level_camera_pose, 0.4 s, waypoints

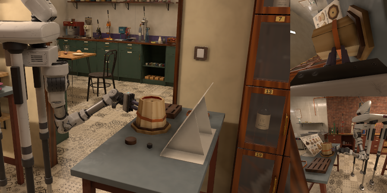R -15 496 1498, 72 12 -69, -9 99 8, 16. Base. Camera 587, 1 27 96, 100 -3 0
R496624625572512431491599508016 B500500500

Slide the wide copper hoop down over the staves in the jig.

R496626625572512431491599508031
